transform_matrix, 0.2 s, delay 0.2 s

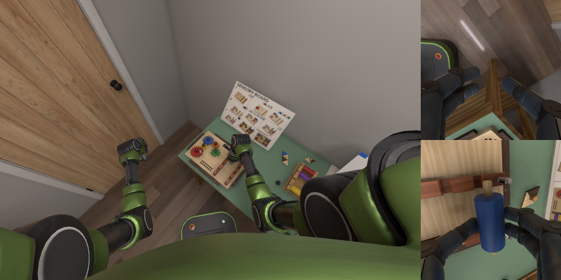R 468 -239 89, 26 -31 -91, 59 -70 41, 27, tips 0 -22 144, 12 22 146, -12 22 146. L 559 302 117, 0 0 -100, 100 -3 0, 27, tips 0 22 145, 12 -22 146, -12 -22 146. Base. Camera 99 -11 1025, 48 -8 -88, -16 -99 0
right matrix: 0.763 0.591 0.261 0.468 0.646 -0.696 -0.313 -0.239 -0.004 0.408 -0.913 0.089; gripper: 0.027; thumb: 0.000 -0.022 0.144; index: 0.012 0.022 0.146; middle: -0.012 0.022 0.146
left matrix: 0.030 1.000 0.003 0.559 1.000 -0.030 0.000 0.302 0.001 0.002 -1.000 0.117; gripper: 0.027; thumb: 0.000 0.022 0.145; index: 0.012 -0.022 0.146; middle: -0.012 -0.022 0.146
base: 0.000 0.000 0.000

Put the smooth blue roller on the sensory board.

right matrix: 0.762 0.593 0.262 0.469 0.648 -0.695 -0.311 -0.239 -0.002 0.407 -0.914 0.079; gripper: 0.012; thumb: 0.000 -0.004 0.137; index: 0.012 0.008 0.141; middle: -0.012 0.007 0.141
left matrix: 0.030 1.000 0.003 0.558 1.000 -0.030 0.000 0.302 0.000 0.003 -1.000 0.117; index: 0.012 -0.021 0.146; middle: -0.012 -0.021 0.147
